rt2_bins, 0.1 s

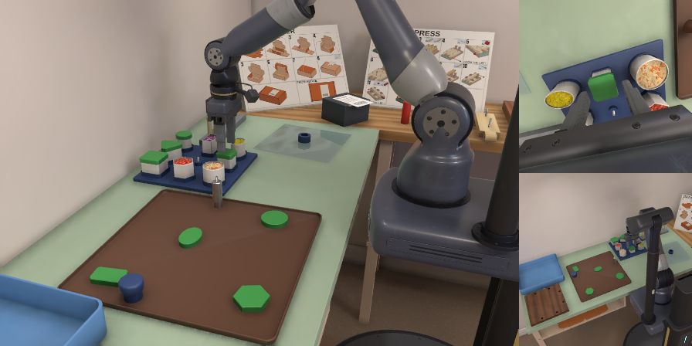R 558 -41 88, 0 0 -100, -2 100 0, 53. Base. Camera 112 972 537, 30 -85 -44, -94 -33 0

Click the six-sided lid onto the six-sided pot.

0 121 141 134 128 128 131 132 128 128 128
